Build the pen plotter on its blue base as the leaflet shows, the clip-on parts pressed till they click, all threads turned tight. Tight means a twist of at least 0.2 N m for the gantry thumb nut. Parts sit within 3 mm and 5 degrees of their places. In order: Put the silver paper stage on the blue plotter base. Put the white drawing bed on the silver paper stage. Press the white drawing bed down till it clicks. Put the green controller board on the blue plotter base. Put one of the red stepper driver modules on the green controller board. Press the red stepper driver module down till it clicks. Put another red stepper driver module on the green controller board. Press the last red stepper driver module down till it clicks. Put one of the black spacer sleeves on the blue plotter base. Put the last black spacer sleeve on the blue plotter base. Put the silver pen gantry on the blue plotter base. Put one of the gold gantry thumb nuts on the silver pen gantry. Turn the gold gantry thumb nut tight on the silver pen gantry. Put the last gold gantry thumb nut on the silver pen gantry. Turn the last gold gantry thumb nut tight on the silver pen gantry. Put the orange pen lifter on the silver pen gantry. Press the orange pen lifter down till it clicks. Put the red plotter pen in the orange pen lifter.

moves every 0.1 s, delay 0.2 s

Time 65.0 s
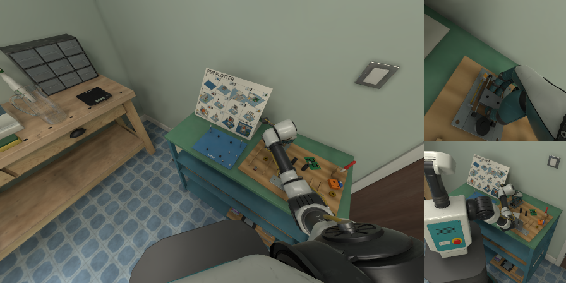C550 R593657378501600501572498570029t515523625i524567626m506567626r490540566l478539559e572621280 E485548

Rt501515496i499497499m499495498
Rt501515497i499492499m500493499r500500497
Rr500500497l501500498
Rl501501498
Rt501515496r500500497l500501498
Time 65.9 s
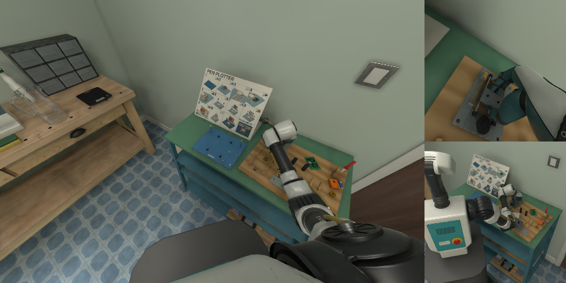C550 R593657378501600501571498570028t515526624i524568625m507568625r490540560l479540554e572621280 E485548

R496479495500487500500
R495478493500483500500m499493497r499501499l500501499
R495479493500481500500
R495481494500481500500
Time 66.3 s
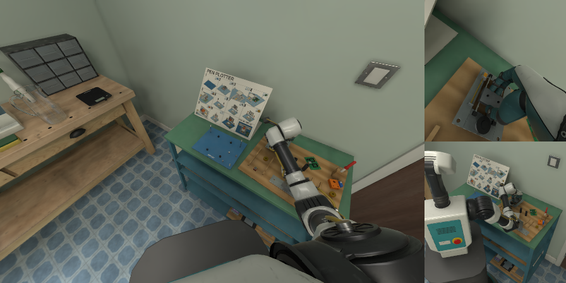C550 R591651376501600500561499579027t515526624i524568625m507568625r490541557l479541552e576620277 E485548

R495481494500481501500r500501499l500500499
R495482494500481501500
R494483493500481500500
R494484493500481500500
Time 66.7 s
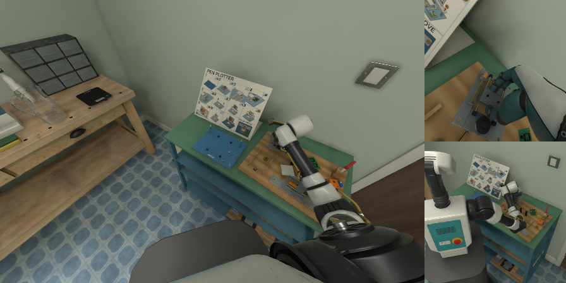C550 R589644374501600501536499593027t515526624i524568625m506568624r490542556l478542551e587615272 E485548

R495485494500481501500
R495487494499481501500
R495488494499481500500
R495490494500482500500
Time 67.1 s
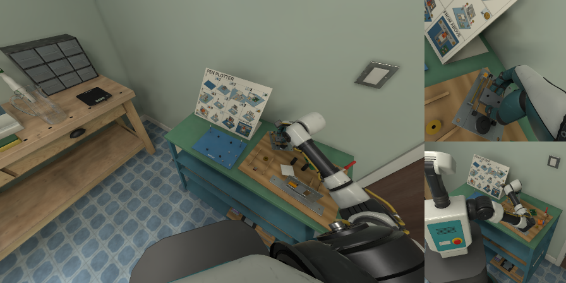C550 R587639372501600501508499600027t515526624i523568625m506568624r490542556l478542551e599605269 E485548

R495492494500481501500
R494494493500481501500
R495496494500481501500
R495498494500481501500
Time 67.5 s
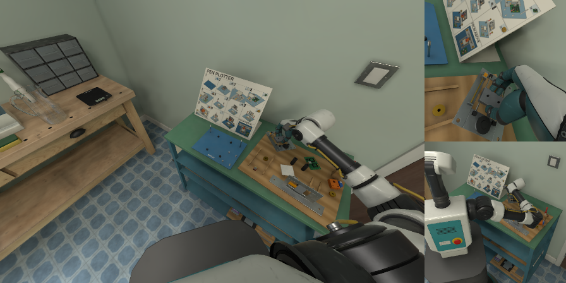C550 R585636369501600500480500598027t515526624i523568625m506568624r490542556l478542551e608593267 E485548

R495498494500481500500
R494498494500482500500
R494497494500481501500
R494497493500481501500
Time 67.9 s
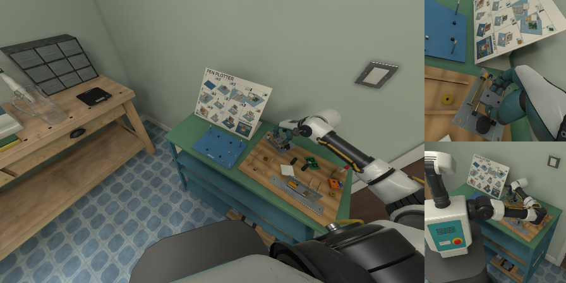C550 R583636367501600500454500589027t515526624i523568625m506568624r490542556l478542551e613585267 E485548

R494497494500481500500
R494498494500481500500
R494498494500481500500
R494498493499481500500
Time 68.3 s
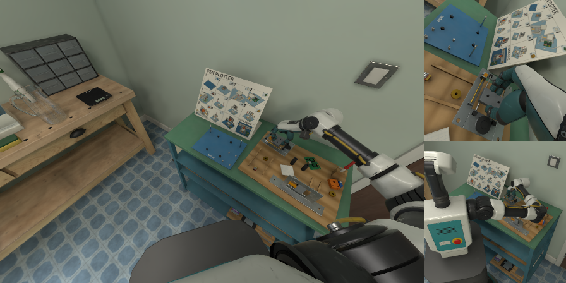C550 R581635364500600500431500572027t515526624i523568625m506568624r490542556l478542551e613583269 E485548

R494497493499481500500
R494498493500481501500
R494498493500481501500
R495498494500481500500
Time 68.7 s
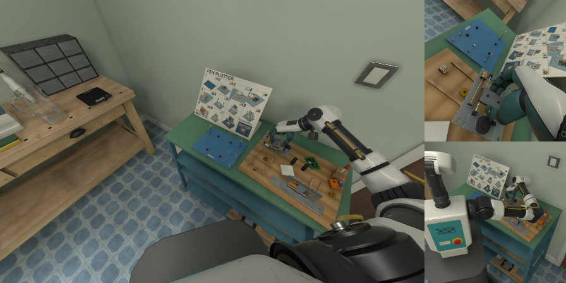C550 R579635362500600500413500550027t515526624i523568625m506568624r490542556l478542551e609588272 E485548

R495498494500481500500
R494498493500481500500
R494497493500481500500
R494497493500481500500
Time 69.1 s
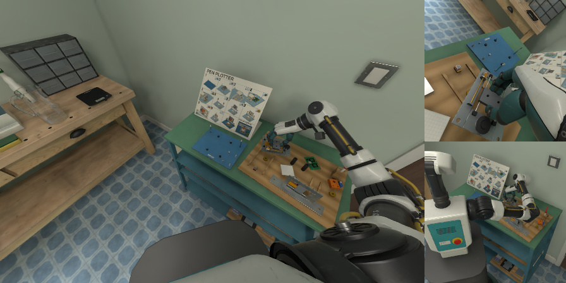C550 R577636359499600500403499524027t515526624i523568625m506568624r490542556l478542551e605592277 E485548

R494498493499481500500
R495498493499481500500
R495497494500482500500
R495497495500485500500
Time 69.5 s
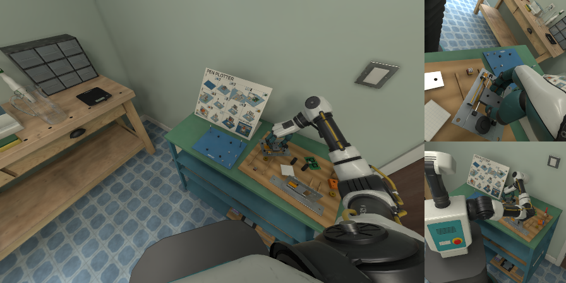C550 R575636357499600499400499496027t515526624i523568625m506568624r490542556l478542551e599596282 E485548

R497498496500490500500
R498498497500494500500
Rt500514496r500501500
hold
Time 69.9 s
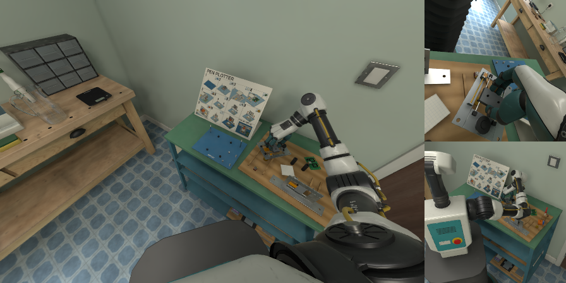C550 R573636355499600499403499476027t515526624i523568625m506568624r490542556l478542551e594599287 E485548

hold
hold
B500500501
B498498506
B495495517
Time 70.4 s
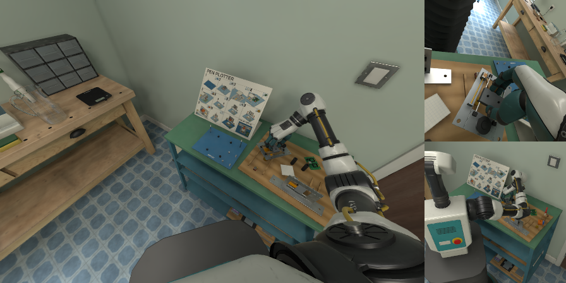C550 R573636355499600499403499476027t514526624i523568625m506568624r490543556l478542551e593599287 E485548

B491490529
B488486540
B485483551
R500498498 B483481559
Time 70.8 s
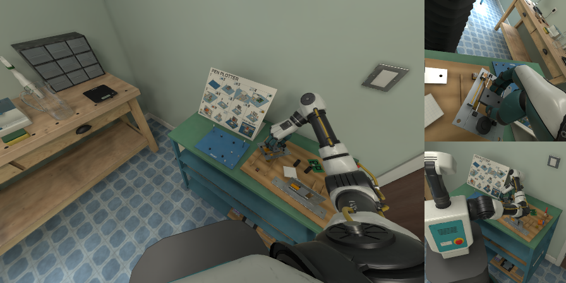C550 R574636355499600499403499476027t514526624i523568625m506568624r490543556l478542551e594599287 E485548

B481478567
B479475572
B479474575
B479474577
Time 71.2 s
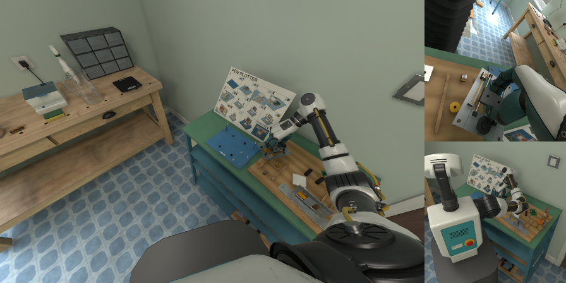C550 R574636355499600499403499476027t514526624i523568625m506568624r490543556l478542551e594599287 E485548

B478474578
B478475575
B480476571
B482479562
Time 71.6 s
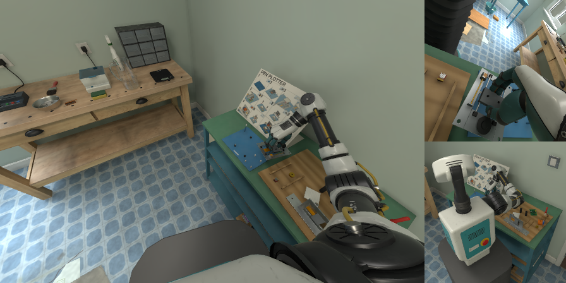C550 R573636355499600499403499476027t514526624i523568625m506568624r490543556l478542551e593599287 E485548

B484481556
B487485546
B490488536
B493492523
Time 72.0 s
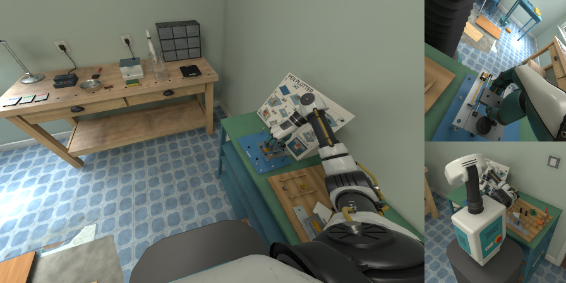C550 R573636355499600499403499476027t514526624i523568625m506568624r490543556l478542551e593599287 E485548

B496496512
hold
Rt502514497m500492497
hold
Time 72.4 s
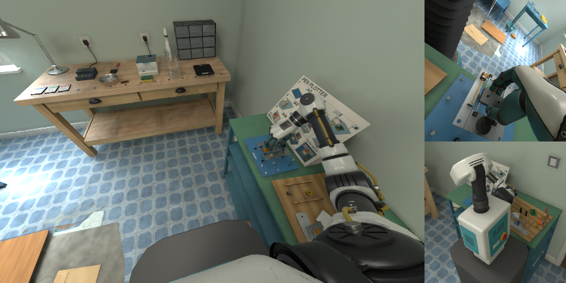C550 R573636355499600499403499476027t514526624i523568625m506568624r490543556l478542551e592599287 E485548

hold
hold
hold
hold
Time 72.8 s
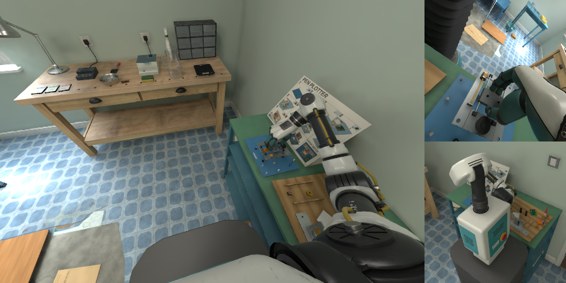C550 R573636355499600499403499476028t515526624i523568625m506568624r490543556l478542551e593599287 E485548

hold
R502505505
R506514513
R509522521
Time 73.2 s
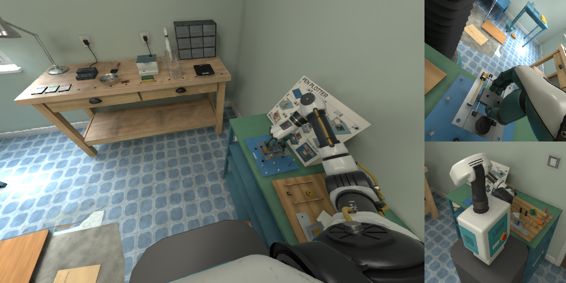C550 R573636355499600499403499476028t515526624i523568625m506568624r490543556l478542551e593599287 E485548

R511526524501501499500
R508525519
R504520511
R501510503
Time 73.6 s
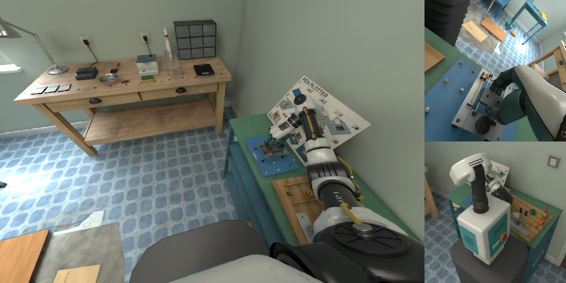C550 R578647364499600499403499477028t515526624i523568625m506568624r490543556l478542551e583600296 E485548

R500502500
R500498499500500499500
hold
hold
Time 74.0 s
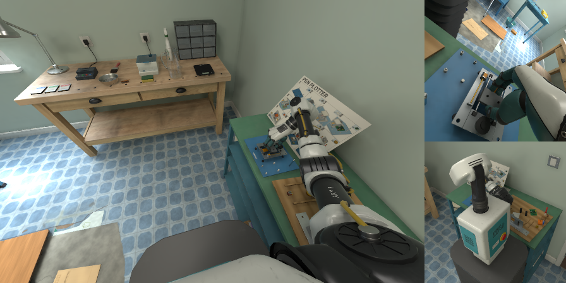C550 R579651366499600499403499477028t515526624i523568625m506568624r490543556l478542551e578599301 E485548

R496499497499500499500
R493500495498500498500
R494504496
R497507497
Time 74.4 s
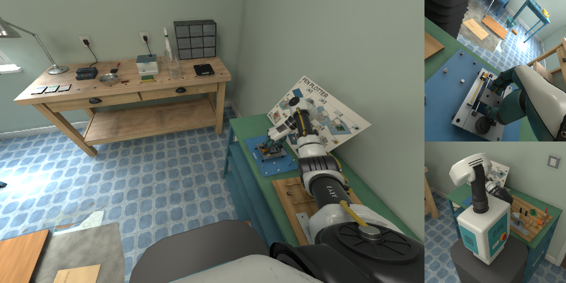C550 R578652366500600498403500476028t515526624i523568625m506568624r490543556l478542551e577599301 E485548

R499509498
R500507498
R500503499
R499499498
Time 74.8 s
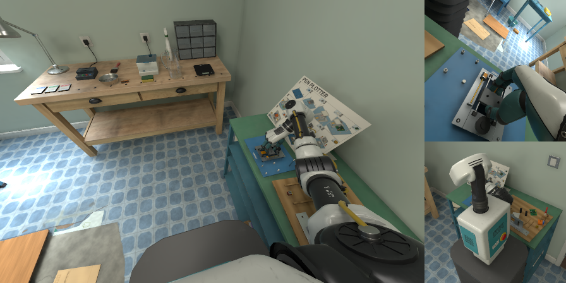C550 R577656366501600497403500477028t515526624i523568625m506568624r490543556l478542551e576600301 E485548

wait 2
Rt500511498i500495499m500494498
Rt500504499i500498499m500498499
Rt500499500i500501500m500501500
Rt500497500i500503500m500503500
R499498499t500496500i500505500m500504500
Ri500504500
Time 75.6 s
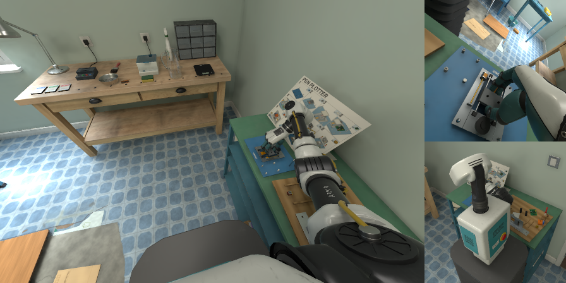C550 R577656366501600497403500477029t515524624i524568625m506569624r490543556l478542551e575600302 E485548

Rm500501500
hold
hold
hold
hold
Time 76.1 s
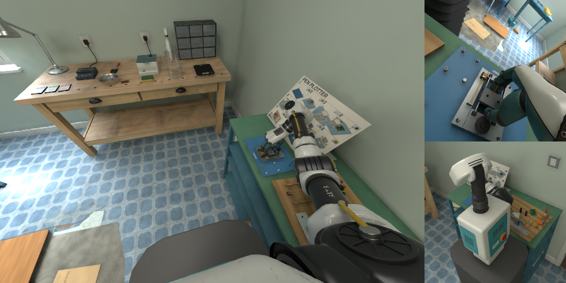C550 R577656366501600497403501476037t515521624i524573625m506572624r490543556l478542551e575600302 E485548

hold
R499497498
R499492498
R500487498t500499500m500501500r500499502l500499502
R500484498m500501501r500497504l500499503
R500484498m500502501r500498507l501498506
R499490498l500499504
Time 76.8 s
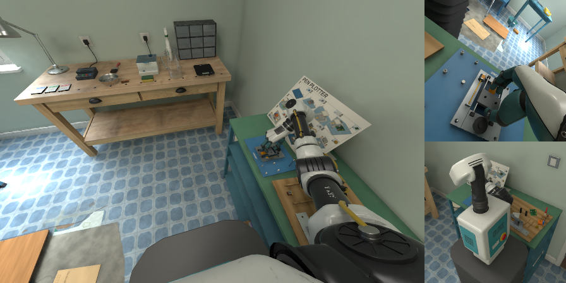C550 R577653366501600497403501476037t515520624i524573625m506572624r490542557l478541552e576600301 E485548

R499496498i500501500r500500504l500500502
Rr500500502l500500502
Rr500500502
Rt500494500i500506500m500506500r500500502
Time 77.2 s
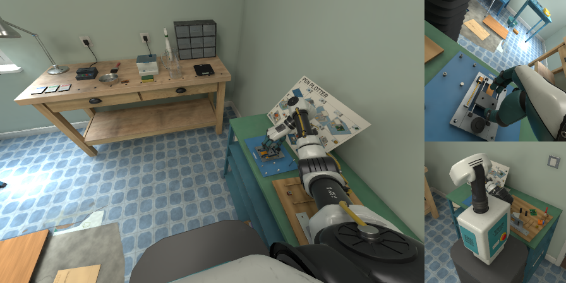C550 R577651366501600497403501477039t515520624i524574625m506574625r490541564l478540556e577600301 E485548

R499497498499503499500t500486500i500514500m500514500l501500502
R498497497499507498500
R497497495500512496500
R496497494500516494500l500499501
R496497493500517494500
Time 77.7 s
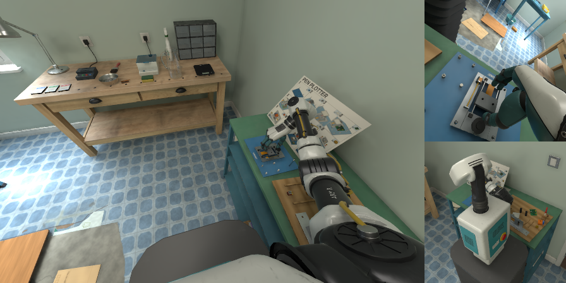C550 R577650365503600496402502481061t515509624i524585625m506585625r490541566l479540559e578601299 E485548

R496497494500518494500
R496497494500519493500
R495497494500518493500
R496497494501518493500
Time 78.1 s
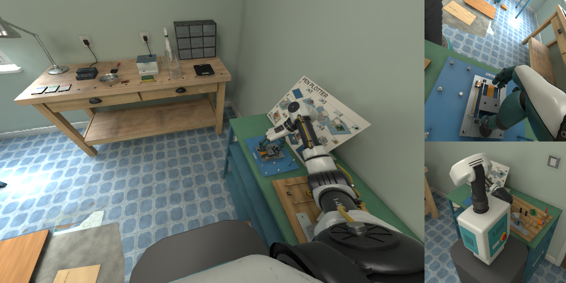C550 R576650363510599494401511506067t515506624i524588625m506587625r490541566l478539560e585605290 E485548

R496498494502518493500
R496498494502519493500
R496497494502518492500
R496497494503518492500
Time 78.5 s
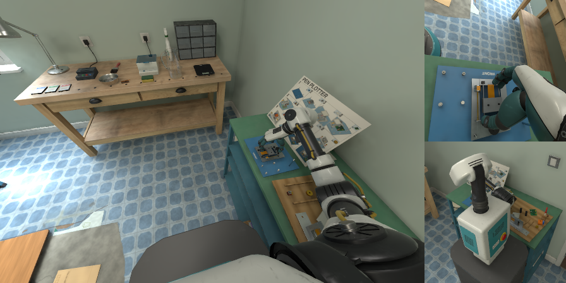C550 R575649361519598491408521532067t515506624i524588625m506587625r490541566l478539560e589607282 E485548

R495498494503518492500
R496498494503517492500
R496498494503517492500
R496498495504518492500
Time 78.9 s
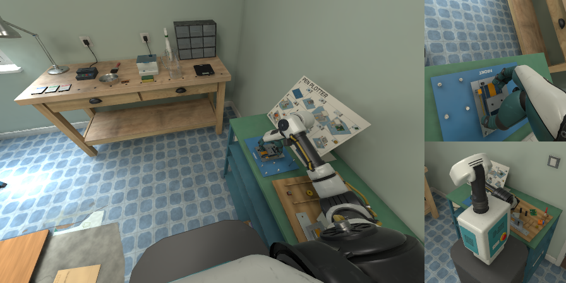C550 R574649359527596488423528556067t515506624i524588625m506587625r490541566l478539560e590610276 E485548

R495498495505518491500
R495497494505517491500
R495497494505516491500
R496498494505516491500
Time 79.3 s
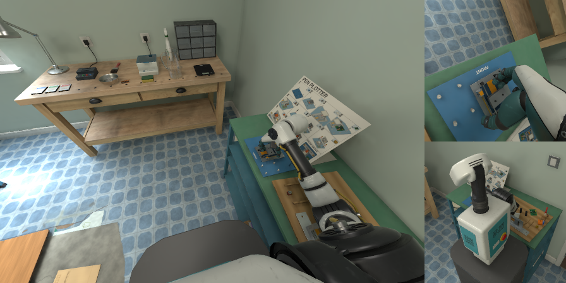C550 R573648357534593486444532576067t515506624i524588625m506587625r490541566l478539560e585617272 E485548

R496498495505516491500
R496498495506516491500
R495498495506516490500
R495498494506516490500
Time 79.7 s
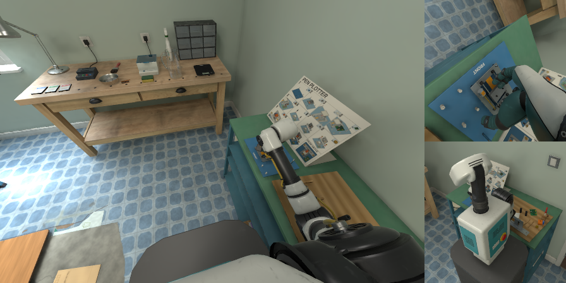C550 R572648355542589483468532589067t515506624i524588625m506587625r490541566l478539560e574624270 E485548

R495498495507516490500
R496498495508516490500
R496498495508515490500
R496498494508515490500
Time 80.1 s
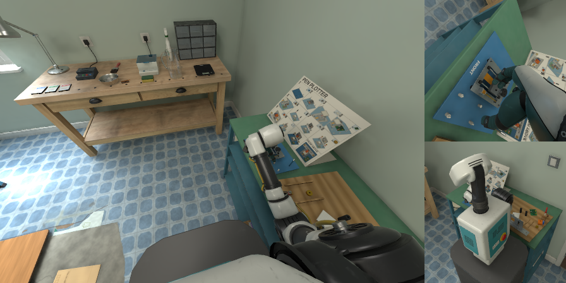C550 R570647353549585481495525597067t515506624i524588625m506587625r490541566l478539560e559630267 E485548

R496498494508515490500
R496499495508514490500
R497498495508513490500
R497498496506510492500
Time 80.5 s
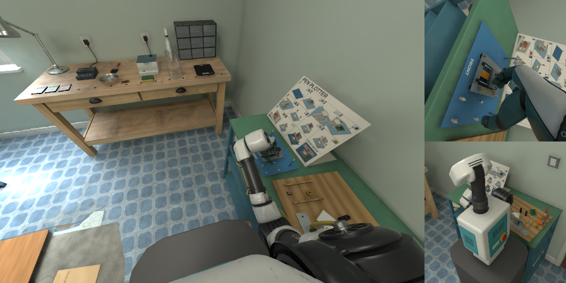C550 R569647350556580479520512597067t515506624i524588625m506587625r490541566l478539560e547633265 E485548

R498498497504506495500
hold
R499499499501501499500
hold
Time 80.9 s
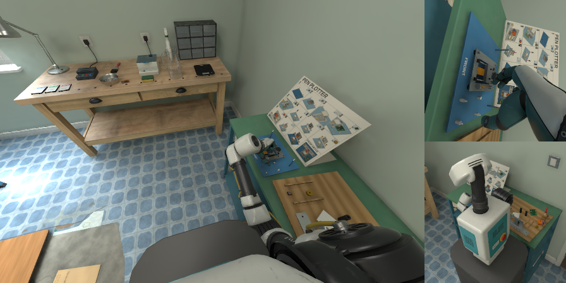C550 R569646349562575477535500594067t515506624i524588625m506587625r490541566l478539560e540634263 E485548

hold
B500500499
B499501493
B497502480
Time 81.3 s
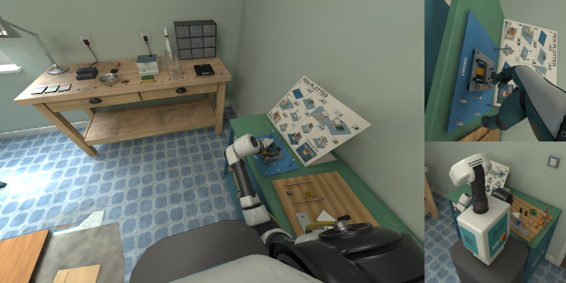C550 R569647349562575477536499593067t515506624i524588625m506587625r490541566l478539560e540634263 E485548

B495502466
B494503453
B493505442
B491506433
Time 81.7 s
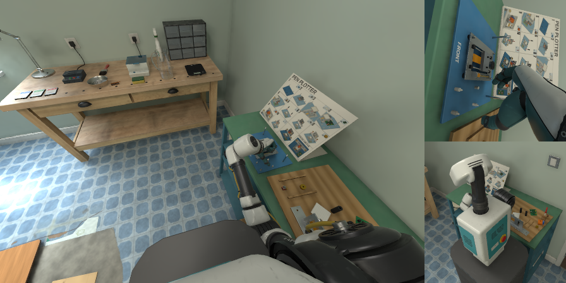C550 R569647349562575477536499593067t515506624i524588625m506587625r490541566l478539560e539634264 E485548

B490506429
B490506427
B491506428
B492506432
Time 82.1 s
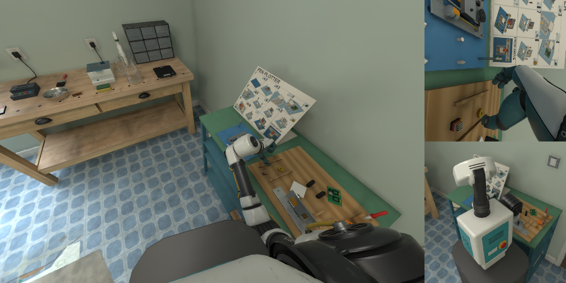C550 R568647349562575477536499593067t515506624i524588625m506587625r490541566l478539560e539634265 E485548

B492505439
B493504448
B495503460
B496502472
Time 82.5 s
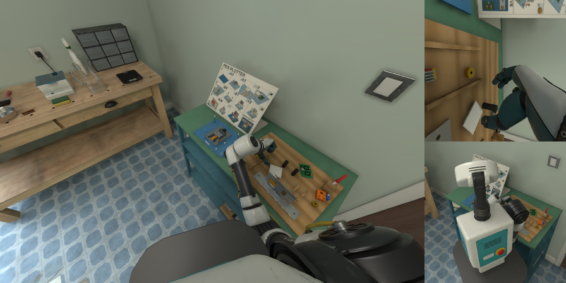C550 R569647349562575477536499593067t515506624i524588625m506587625r490541566l478539560e539634264 E485548

B498501487
hold
hold
R499509500 B500500500
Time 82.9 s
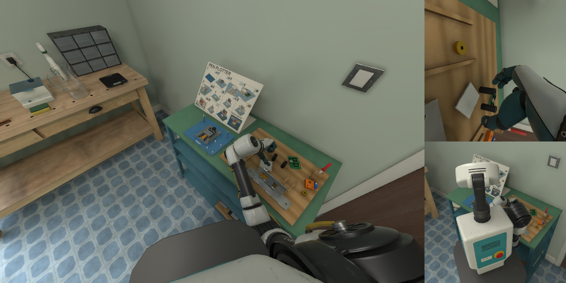C550 R569647349562575477536499593067t515506624i524588625m506587625r490541566l478539560e540634263 E485548

R499519498
R500523497500501500500
R500520498
R499511500
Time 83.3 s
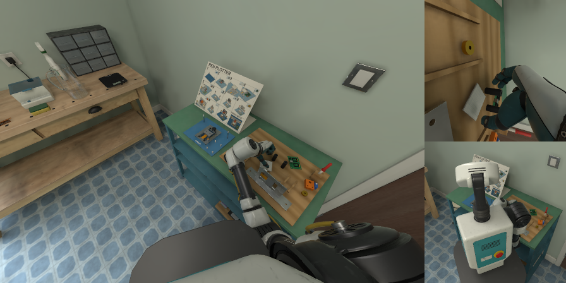C550 R569652349562575477536499593067t515506624i524588625m506587625r490541566l478539560e540634262 E485548

R499503500
hold
hold
R500498498501500503500
R500498497503500507500
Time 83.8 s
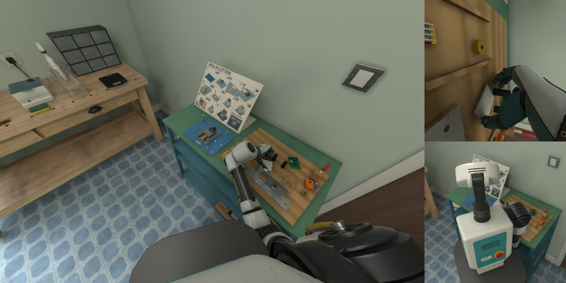C550 R569657349562575476536499593067t515506624i524588625m506587625r490541566l478539560e540634260 E485548

R501498496505500512500
R501498496506499515500
R502497496506499517500
R502497495507500518500
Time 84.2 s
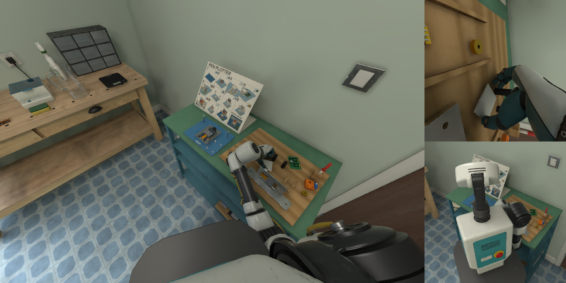C550 R569657348554582480536499593067t515506624i524588625m506587625r490541566l478539560e544635258 E485548

R502498495507500519500
R502498496507499518500
R502498496507499518500
R502499495507500518500
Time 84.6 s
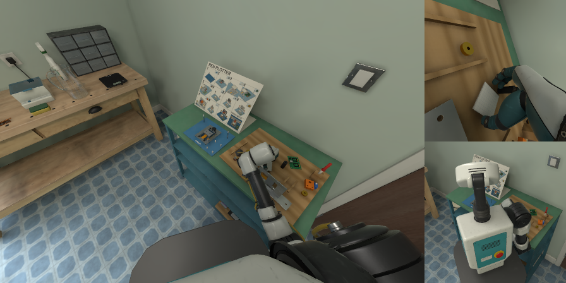C550 R569657347531594489536499593067t515506624i524588625m506587625r490541566l478539560e557634253 E485548

R501500496506500515500
R500501497504500512500
R500503498502500507500
R500504499502500504500
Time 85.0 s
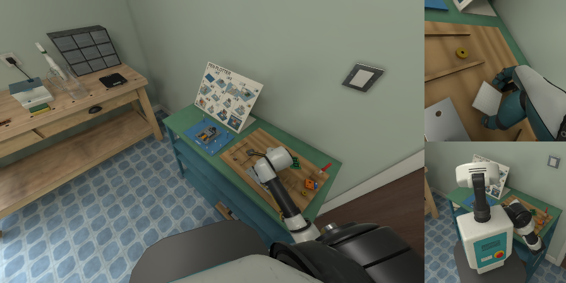C550 R569658346507600499535499594067t515506624i524588625m506587625r490541566l478539560e576628247 E485548

R499503499
Rt501500500
hold
hold
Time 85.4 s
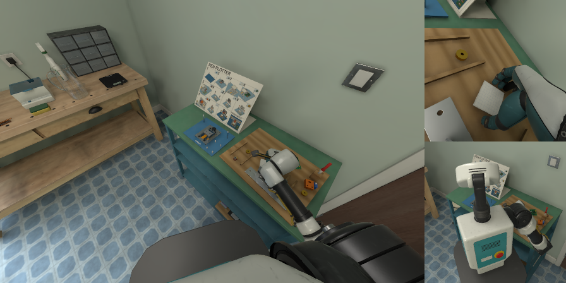C550 R568658345499600502535498594067t514506624i524588625m506588625r490541566l478539560e582625245 E485548

Rt501511500i500489500m500489500
Rt501507500i500496500m500497500l501500499
Rt502515500i500494501m500494500r500500497l501500498
Rt502521498i499493500m500493499l501500497
Rr500500497
Rt502519498i499491499m500492499r500500497l501500497
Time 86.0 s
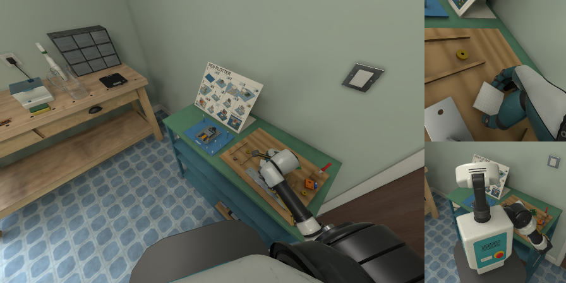C550 R568658345499600502535499594059t514509624i524582625m506583625r490541565l479539559e583624245 E485548

Rt501519498i500491499m500492499r500500497
Rl501501498
Rr500500497l500500498
R499498501
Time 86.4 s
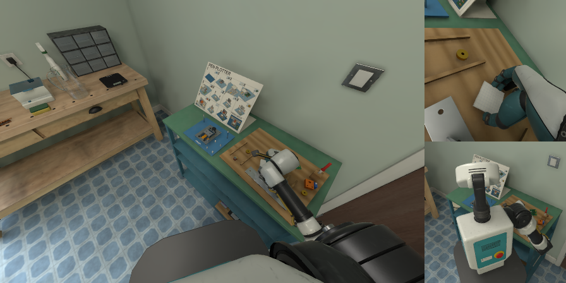C550 R568658345499600502535499594054t515512624i523580626m506581625r490540561l479539555e583624245 E485548

R499489503i499491499r500501497l500500498
R493480513500504499500
R484476528500509500500
R475478539500513500500r499501499l500501499
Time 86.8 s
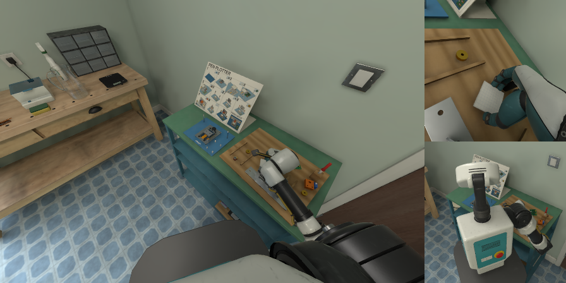C550 R568657345499600502535499594053t514513624i524580625m507581625r490540558l479539553e583624245 E485548

R471480545500515499500
R471482546500516499500
R472482546500516499500r500501499l500501499
R472481546500516499500
